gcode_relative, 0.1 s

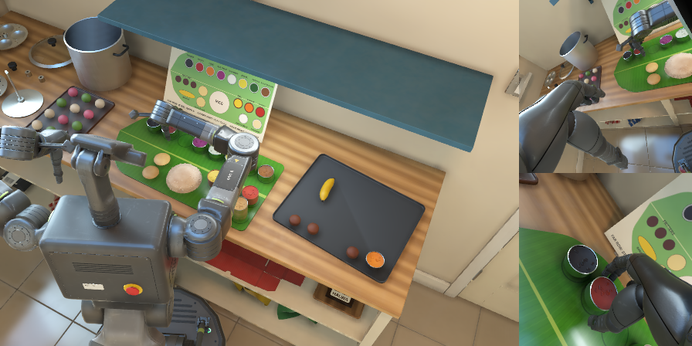R 619 -17 33, 1 0 -100, 100 7 1, 67, tips 15 6 124, 24 87 125, 6 88 125, -10 40 65, -22 39 58. L 225 159 324, 0 0 -100, -100 0 0, 96, tips 15 12 123, 21 -106 124, 4 -106 125, -13 -107 122, -28 -104 102. Base. Camera -517 -369 1307, 60 1 -80, 5 -100 3

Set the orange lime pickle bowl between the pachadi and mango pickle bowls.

T1 G91 G1 X-1.1 Y-1.7 Z7.5 A0.0 B0.0 C0.0 S66.9
